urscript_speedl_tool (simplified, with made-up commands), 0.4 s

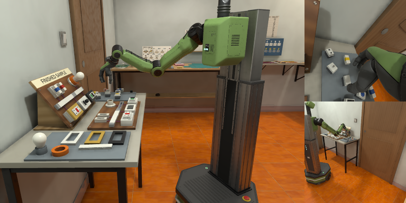R -305 279 1428, 0 100 3, -78 -2 62, 56, tips 14 11 124, 24 82 125, 6 82 125, -10 40 66. Base. Camera 1200, 0 28 96, 100 1 0

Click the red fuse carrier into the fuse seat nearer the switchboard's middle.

speedl(in_tool([-0.002, -0.001, 0.000, 0.00, 0.00, 0.02]), a=5)
rq_move(106)
set_thumb([0.000, 0.000, 0.000])
set_index([0.000, 0.000, 0.000])
set_middle([0.000, 0.000, 0.000])
set_ring([0.000, 0.000, 0.000])
set_base([0.200, -0.019, -0.474])
